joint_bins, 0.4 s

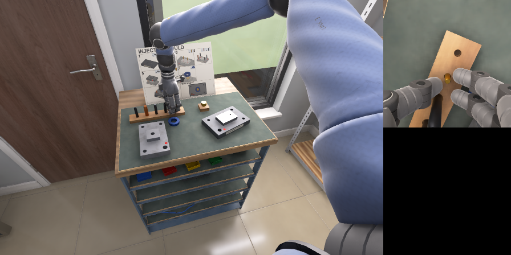R joints 110 24 -125 87 -65 20 -44, 871 -160 53, 0 0 -100, -97 -26 0, 12, tips 0 -18 176, 15 17 178, -15 16 178. Torso joints 657. Camera 136 -30 618, 69 -22 -69, -31 -95 0

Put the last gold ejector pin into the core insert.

128 128 128 128 128 128 128 0 128 132 128 128 124 128 128 124 128 128
